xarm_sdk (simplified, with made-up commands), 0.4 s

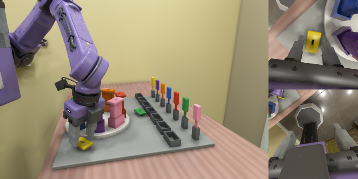R 335 -130 1177, 0 0 -100, 0 -100 0, 94. L 436 18 915, -24 13 -96, 49 87 0, 44. Base. Camera 646 -385 1174, -14 95 -27, 99 14 -1
right.set_servo_cartesian([334.7, -130.1, 1176.8, -180.0, 0.0, 0.0])
right.set_gripper_position(850)
left.set_servo_cartesian([435.5, 17.8, 915.1, -180.0, -15.9, 150.9])
left.set_gripper_position(398)
base.move(0.0, 0.0, 0.0)

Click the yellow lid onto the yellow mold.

right.set_servo_cartesian([334.5, -130.0, 1176.9, -180.0, 0.0, 0.0])
left.set_servo_cartesian([435.7, 17.6, 899.2, -179.9, -15.8, 150.9])
base.move(0.2, 0.0, 0.0)
